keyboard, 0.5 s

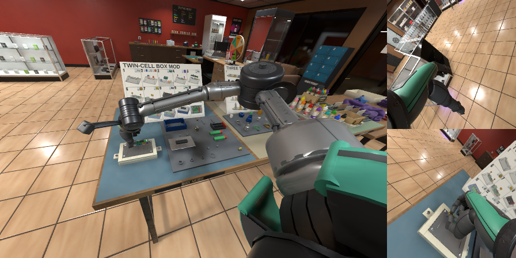R -219 364 375, -3 100 4, -56 -5 83, 0, tips 18 35 107, 19 55 108, 7 44 73, -10 41 65, -22 40 59. L -543 101 -4, 0 100 0, 95 0 -31, 96, tips 15 12 123, 21 -106 124, 4 -106 125, -13 -107 122, -28 -104 102. Base. Head -40 30. Camera 398, 5 59 81, 100 -9 0

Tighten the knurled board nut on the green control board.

R> z3 thumb -10 -1 0 index 8 1 0
